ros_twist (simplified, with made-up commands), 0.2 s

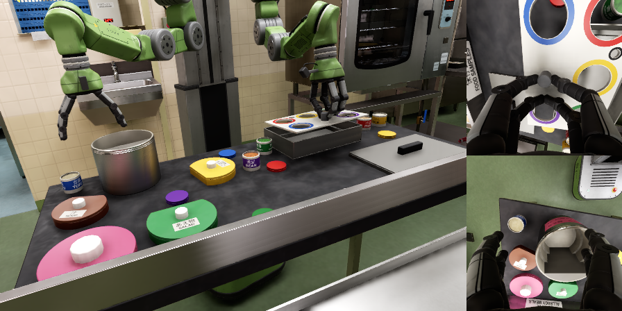R 290 -562 160, 1 0 -100, 0 100 0, 126, tips 18 -74 147, 18 74 147, -18 74 147, -18 -74 147. L 574 24 129, 18 -2 -98, -98 11 -18, 15, tips 18 16 146, 18 -15 146, -18 -5 143, -18 5 143. Base. Camera 1143 -656 376, -79 48 -39, 54 84 -7

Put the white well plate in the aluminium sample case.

right_twist: {linear: {x: -0.001, y: -0.001, z: 0.000}, angular: {x: 0.00, y: 0.00, z: 0.00}}
right_gripper: {position: 0.126}
right_thumb: {thumb_x: 0.000, thumb_y: 0.000, thumb_z: 0.000}
right_index: {index_x: 0.000, index_y: 0.000, index_z: 0.000}
right_middle: {middle_x: 0.000, middle_y: 0.000, middle_z: 0.000}
right_ring: {ring_x: 0.000, ring_y: 0.000, ring_z: 0.000}
left_twist: {linear: {x: -0.001, y: -0.001, z: 0.001}, angular: {x: -0.01, y: -0.01, z: 0.00}}
left_gripper: {position: 0.000}
left_thumb: {thumb_x: 0.000, thumb_y: 0.000, thumb_z: 0.000}
left_index: {index_x: 0.000, index_y: 0.000, index_z: 0.000}
left_middle: {middle_x: 0.000, middle_y: 0.000, middle_z: 0.000}
left_ring: {ring_x: 0.000, ring_y: 0.000, ring_z: 0.000}
cmd_vel: {linear: {x: -0.005, y: 0.005}, angular: {z: 0.00}}
